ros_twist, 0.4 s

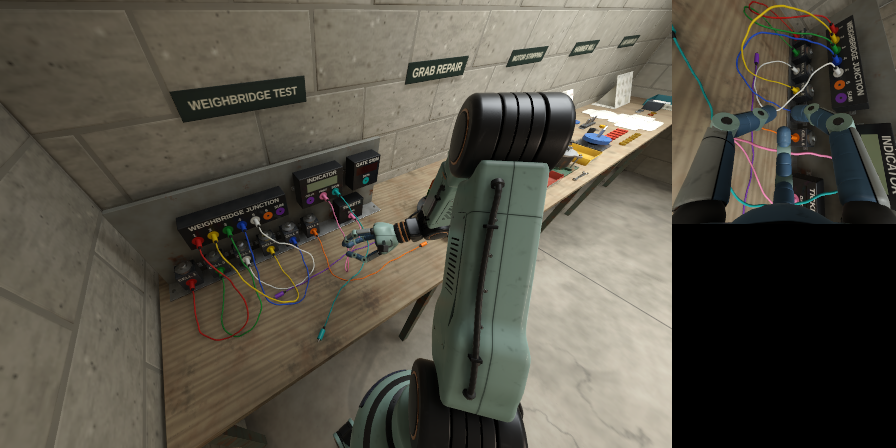R 404 -104 1038, 51 74 -45, 84 -30 46, 21, tips 0 -19 147, 16 9 147, -16 9 146. Base. Camera 40 167 1567, 62 -38 -69, -52 -85 0

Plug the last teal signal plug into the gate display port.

twist: {linear: {x: -0.030, y: 0.105, z: -0.055}, angular: {x: -0.07, y: 0.04, z: 0.69}}
gripper: {position: 0.022}
thumb: {thumb_x: 0.000, thumb_y: 0.000, thumb_z: 0.000}
index: {index_x: 0.000, index_y: 0.000, index_z: 0.000}
middle: {middle_x: 0.000, middle_y: 0.000, middle_z: 0.000}
cmd_vel: {linear: {x: 0.000, y: 0.000}, angular: {z: 0.000}}
